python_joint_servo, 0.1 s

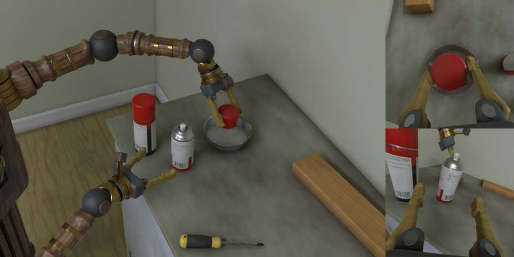R joints 63 4 111 88 41 22 18, 515 230 91, 39 92 -10, 92 -39 1, 100. L joints 106 55 78 54 -68 -65 153, 644 479 97, 52 -22 -83, -39 -92 1, 65. Torso joints 349. Camera 864 -582 1071, -21 69 -69, 94 33 4
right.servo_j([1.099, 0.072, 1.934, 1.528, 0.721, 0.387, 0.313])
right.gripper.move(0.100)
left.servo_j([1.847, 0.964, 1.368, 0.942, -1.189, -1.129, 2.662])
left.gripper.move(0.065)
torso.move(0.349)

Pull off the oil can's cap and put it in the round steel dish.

right.servo_j([1.102, 0.075, 1.930, 1.530, 0.726, 0.384, 0.311])
left.servo_j([1.840, 0.962, 1.358, 0.935, -1.196, -1.109, 2.676])
left.gripper.move(0.052)
